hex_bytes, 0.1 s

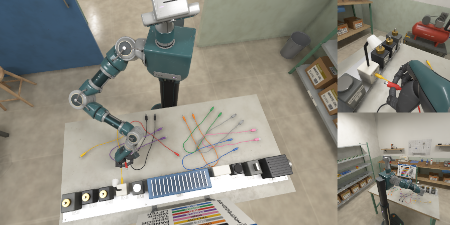R -225 1022 108, 13 89 -44, -96 0 -29, 2, tips 18 34 106, 19 57 108, 7 45 63, -10 43 56, -22 42 51. Base. Camera 1142, 1 92 39, 100 -1 0

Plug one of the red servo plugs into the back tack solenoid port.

7C193A8317C57F985FFFF800800800800800800800800800800800800800800800800800800
